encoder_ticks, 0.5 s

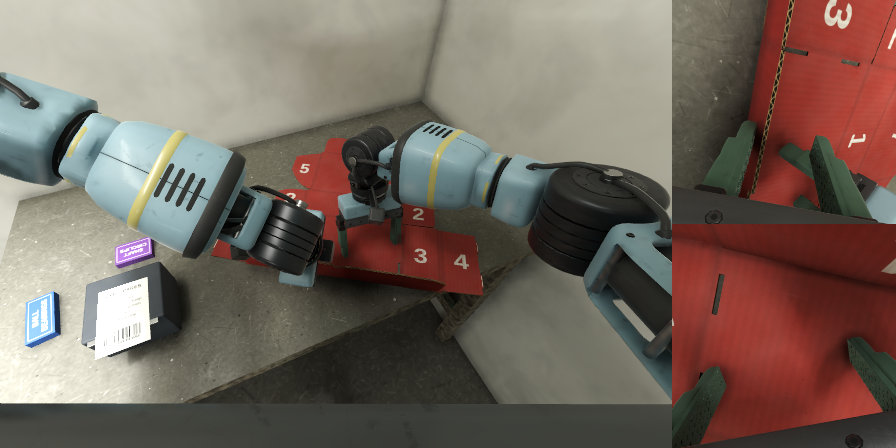R joints 99 8 -95 59 -90 89 -146, 530 -70 17, -25 -7 -97, -29 96 0, 100. L joints 125 15 -124 115 55 -60 15, 469 42 75, 46 -8 -88, 87 -15 47, 45. Torso joints 440. Base. Head 0 52. Camera 168 0 545, 62 0 -79, 0 -100 0
3170,2143,969,2715,1025,3065,387,100,3466,2224,633,3361,2674,1362,2213,45,440,0,0,2048,2049,2639

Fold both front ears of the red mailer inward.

3218,2225,978,2884,1040,3063,526,97,3509,2282,687,3402,2866,1346,2245,45,443,0,0,2048,2050,2638
